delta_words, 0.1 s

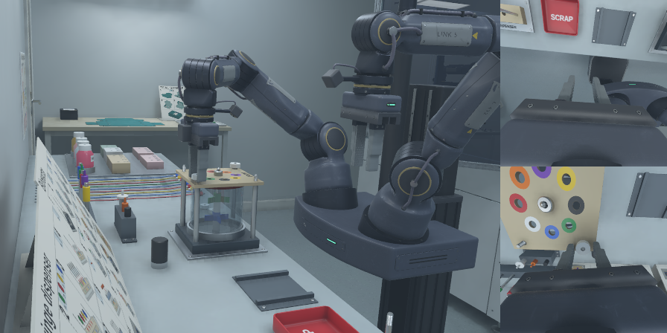R -108 240 1099, 0 100 0, 49 0 -87, 36. L 212 152 865, 0 100 0, -39 0 92, 34. Base. Camera 432, 1 19 98, 100 -5 0

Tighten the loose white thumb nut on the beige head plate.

R down 1 tipaway 0 close 36 L right 0 tipaway 0 B500500500
